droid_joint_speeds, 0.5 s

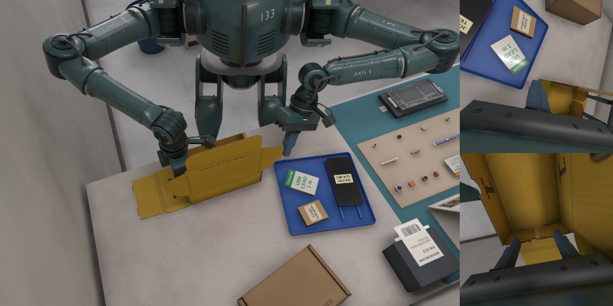R joints 105 40 -109 105 -82 78 -50, 450 -167 78, 2 -1 -100, 93 38 1, 66. L joints 103 52 -103 137 64 -67 117, 402 119 115, 49 -23 -84, 32 -85 42, 0. Torso joints 309. Base. Camera 864 -17 865, -52 -2 -86, -2 100 -1

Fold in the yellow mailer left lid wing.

[0.01, 0.00, 0.00, 0.00, 0.01, 0.01, 0.00, 0.38, -0.08, 0.15, 0.01, -0.09, -0.04, 0.48, -0.06, 1.00, -0.004, 0.000, 0.000, 0.000]
